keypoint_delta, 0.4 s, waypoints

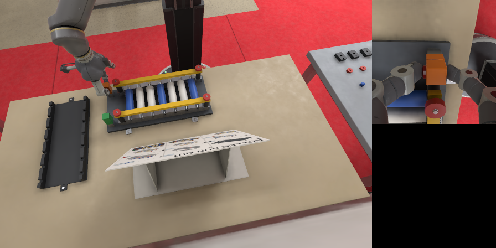R -357 662 507, 0 100 5, -17 -5 98, 26, tips 0 -26 175, 30 99 175, 0 23 177, -30 105 172. Base. Camera 1594, -3 90 44, 100 3 0

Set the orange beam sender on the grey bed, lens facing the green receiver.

R500497500501500492499499508t500495500i500500500m500504500r500499500 B500500500
